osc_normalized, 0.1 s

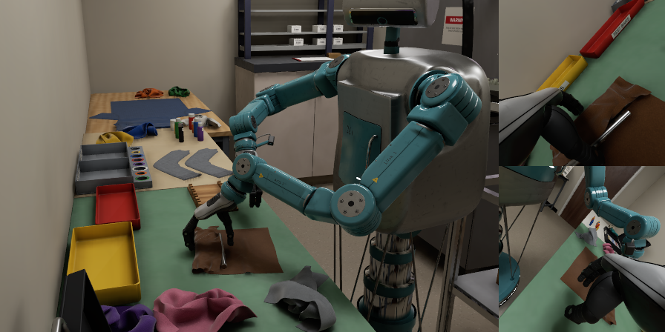R 372 -144 72, 1 4 -100, 15 99 4, 50, tips 15 14 124, 21 79 125, 4 79 125. L 528 0 27, -3 0 -100, -98 18 3, 82, tips 15 2 124, 21 -95 125, 5 -95 125. Base. Camera 749 1102 589, -27 -91 -31, -96 28 0

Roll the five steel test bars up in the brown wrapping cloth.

[0.000, 0.000, 0.000, 0.000, 0.000, 0.000, -0.05, 0.000, 0.000, 0.000, 0.000, 0.000, 0.000, 0.000, 0.000, 0.000, 0.000, 0.002, -0.020, 0.000, 0.000, 0.000, -0.60, 0.000, 0.010, 0.000, 0.000, 0.000, 0.000, 0.000, 0.000, 0.000, 0.000, 0.000, 0.000]
